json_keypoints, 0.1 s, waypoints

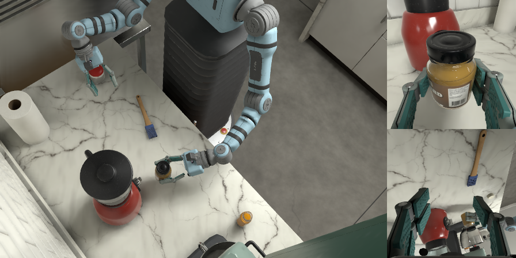R 519 -54 177, 0 57 -82, -90 35 24, 68. L 548 323 91, 84 -44 -31, -47 -88 -2, 58. Camera 817 621 1363, -34 -25 -91, -75 66 9
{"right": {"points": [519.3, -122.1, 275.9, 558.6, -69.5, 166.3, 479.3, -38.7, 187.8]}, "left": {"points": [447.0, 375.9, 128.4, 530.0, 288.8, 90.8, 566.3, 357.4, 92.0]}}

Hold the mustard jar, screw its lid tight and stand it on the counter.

{"right": {"points": [519.8, -121.9, 276.1, 559.0, -69.3, 166.5, 479.7, -38.5, 188.0]}, "left": {"points": [450.1, 383.7, 95.6, 533.3, 300.5, 54.2, 566.7, 359.9, 58.1]}}
